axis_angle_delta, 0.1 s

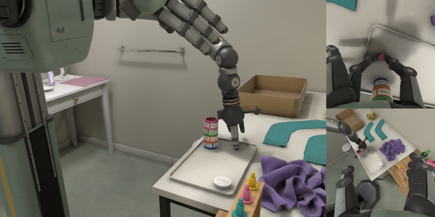R 499 -180 444, 50 56 -66, 68 -73 -10, 126, tips 0 -75 145, 23 74 147, 0 74 147, -23 74 147. L 612 212 23, 16 -2 -99, -2 -100 1, 13, tips 0 19 145, 23 -98 133, 0 -12 147, -23 -102 130. Camera 585 -709 473, -24 91 -33, 97 24 -4

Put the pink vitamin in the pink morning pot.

right position: 0.0 0.0 0.0; rotation: -0.67 -0.74 0.01 0.1
left position: 0.0 0.1 1.1; rotation: 0.92 -0.14 0.37 0.2; gripper: 0.0; thumb: 0.0 -0.7 -0.2; index: 0.0 0.3 0.2; middle: 0.0 0.9 -0.3; ring: 0.0 0.7 0.6
